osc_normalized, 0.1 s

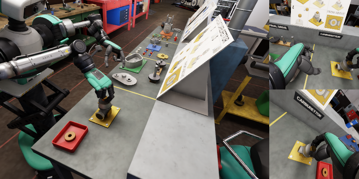R 562 -130 115, 0 1 -100, 97 -24 0, 18, tips 16 31 124, 23 63 125, 6 64 125, -10 43 56, -22 42 51. L 540 67 165, 23 -62 -75, -94 -33 -1, 46, tips 15 -5 125, 15 -88 126, 6 -44 74, -10 -40 66, -22 -39 59. Camera 762 -558 537, -13 77 -62, 97 24 9

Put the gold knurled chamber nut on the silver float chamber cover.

[0.000, 0.000, 0.000, 0.001, 0.001, -0.329, 0.93, 0.000, 0.000, 0.000, 0.000, 0.000, 0.000, 0.000, 0.000, 0.000, 0.000, 0.000, 0.000, 0.000, 0.000, 0.000, 0.000, 0.000, 0.000, 0.000, 0.000, 0.000, 0.04, 0.000, 0.000, 0.000, 0.000, 0.000, 0.000, 0.000, 0.000, 0.000, 0.000, 0.000, 0.000, 0.000, 0.000, 0.000]
